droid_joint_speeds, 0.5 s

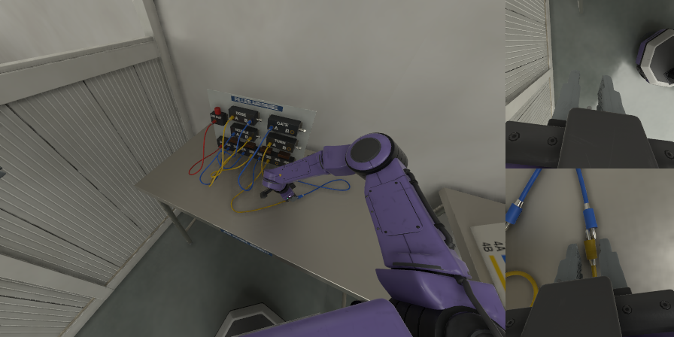R joints 106 20 34 86 66 79 -59, 546 -285 30, 10 -54 -84, -98 -19 0, 25. L joints 135 62 53 51 -22 -120 -17, 535 566 382, 19 -19 -96, -71 -71 0, 25. Torso joints 824. Base. Head -11 46. Camera 129 -15 692, 68 -13 -72, -19 -98 0

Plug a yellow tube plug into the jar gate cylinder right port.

[-0.02, -0.01, 0.00, -0.02, -0.01, -0.01, 0.01, 0.74, 0.00, 0.00, 0.00, 0.00, 0.00, 0.00, 0.00, 0.74, 0.000, 0.000, 0.000, 0.000, 0.00, 0.00]
